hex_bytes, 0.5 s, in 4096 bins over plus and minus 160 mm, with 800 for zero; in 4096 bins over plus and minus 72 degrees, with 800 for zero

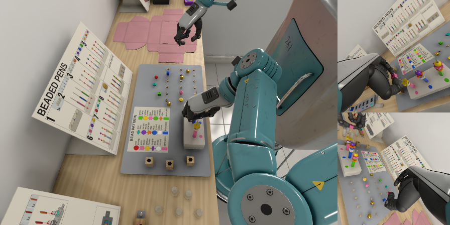R 67 447 605, 0 100 0, -88 0 -47, 13, tips 17 27 106, 17 67 108, 6 43 74. L 84 482 295, 0 100 0, 99 0 16, 3, tips 18 -33 106, 18 -58 108, 6 -44 70. Base. Camera 660, -1 84 55, 100 1 0

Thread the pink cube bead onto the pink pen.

800800800800800800DC780080080080080080080080080080380096C7FF8007C2FCB800800800800800800800800800800800800
